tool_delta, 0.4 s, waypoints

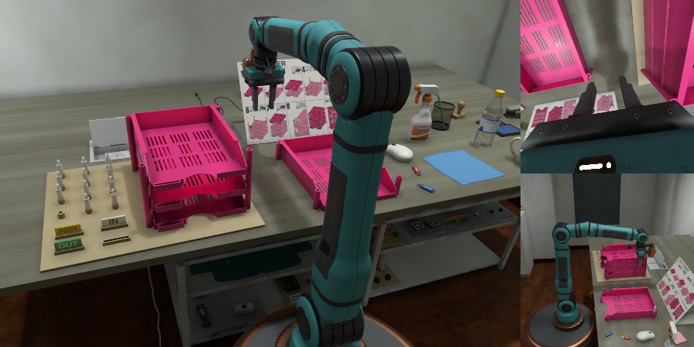R 30 514 1252, 1 100 0, -94 1 -33, 42. Camera 734, 2 52 85, 100 -4 0

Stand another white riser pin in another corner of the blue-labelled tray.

R514672475499500500500
